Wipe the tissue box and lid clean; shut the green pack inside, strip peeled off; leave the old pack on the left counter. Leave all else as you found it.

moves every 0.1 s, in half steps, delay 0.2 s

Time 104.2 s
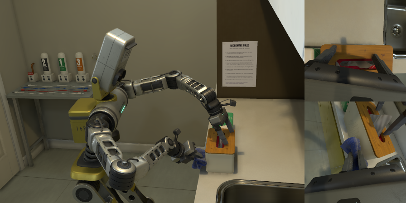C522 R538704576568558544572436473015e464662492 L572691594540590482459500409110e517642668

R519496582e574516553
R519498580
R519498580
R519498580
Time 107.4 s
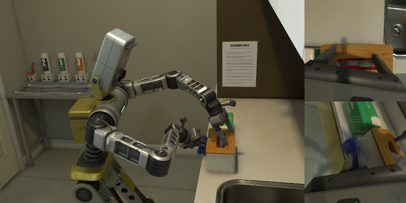C522 R545708609569558543572436473015e488670514 L572691594540590482459500409110e517642667

R483498420e439478434
R483498420e437476441
R485500419500500500500e431476442
R485500419
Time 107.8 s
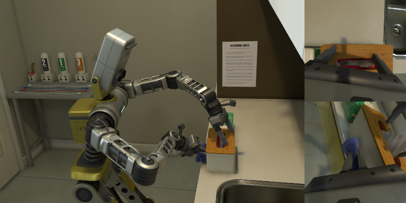C522 R541708592569558543572436473015e475666500 L572691594540590482459500409110e517642667

R481498428
R472498476
R464498529
R460498557
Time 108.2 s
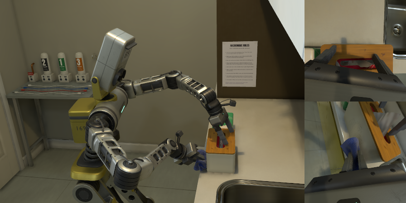C522 R537708576569558543572436473015e462663492 L572691594540590482459500409110e517642667

R458496559
R458498559e539520526
R461498554e539518528
R477498534e527510520
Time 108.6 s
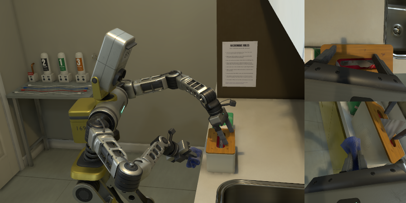C522 R528707587569559543572436473015e469668496 L572691594540590482459500409110e517642667

hold
R500500500
R500500500
hold
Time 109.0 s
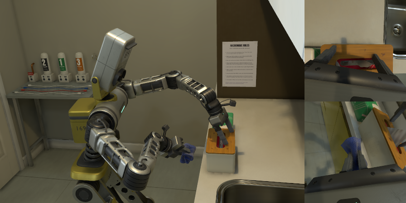C522 R524707593569559543572436473015e473669499 L572691594540590482459500409110e517642667

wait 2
R497484470507500513500 L491460504
R492468440514502525500 L481416508
R489456427517504531500 L469394516498502499500
R488456429518506533500 L460406522497504497500
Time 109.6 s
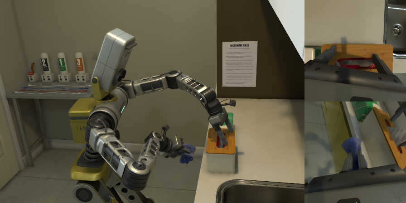C522 R524705589565561545576442471015e466664494 L572686594540590482459500409110e516638669

R488456431518506535500 L457426528491510490500
R485456434520506532500 L452444530485516481500
R477454438519506530500 L443456536480520478500
R467452438516504531500 L437464539480522478500e469498606
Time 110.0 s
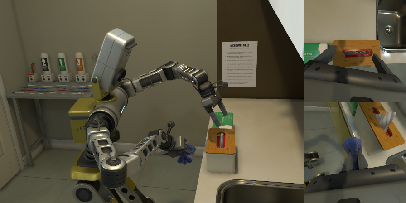C522 R521695574552568551585464461015e449655486 L563667599544586476454498411110e513631682

R453448439510504526500 L436466542482524477500
R439444442507506521500 L434466542482524477500
R430444446503508520500 L432466543480522478500
R426444447503508520500 L432466543480522478500
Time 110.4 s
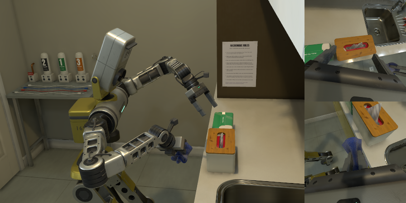C522 R513684560541572556588485455015e433652484 L549659608553573457440496420110e506632704

R425444450503506520500 L432466543480522478500
R429448453502506518500 L432466543482522477500
R454468472501504512500 L432464543482522475500
L435466540482522477500
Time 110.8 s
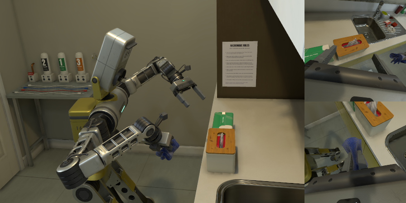C522 R498671549535575556587496451015e418653485 L535651617555556438427497432110e493638723

L460480524489514488500
L487494507
hold
R500502498500502502500 L502500500500500500500
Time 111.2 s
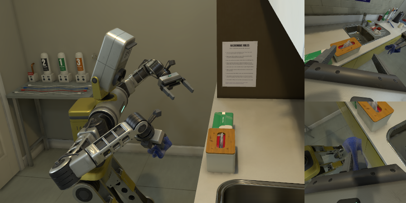C522 R494669547533576555587499450015e416653485 L524646624554542427419500441110e482643732

hold
B501500501
B507500510
B519500526
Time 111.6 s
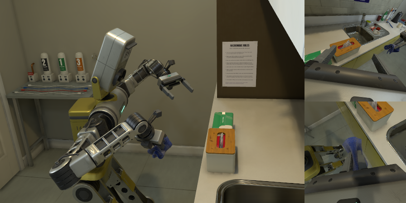C522 R494669547533576555586499449015e416653485 L524646624553542427419500441110e482643732

R505500503501500504500 B533501543
B544502556
L505502503 B549503564
R500502502500498500500 B549503565
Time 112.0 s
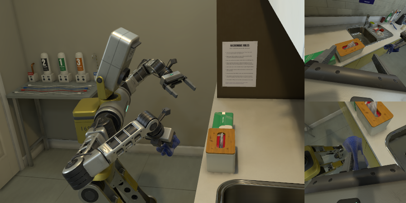C522 R510669552528577558590500457015e444653484 L532646632560542432425500434110e481643737

B544503559
R498500500 L498500499 B536502547
B524501531
B510500514
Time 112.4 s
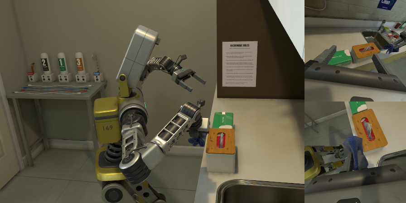C522 R540669569516577562597500474015e486653489 L548646651571542444438500421110e477643744

R495498497 L497498497
hold
hold
hold
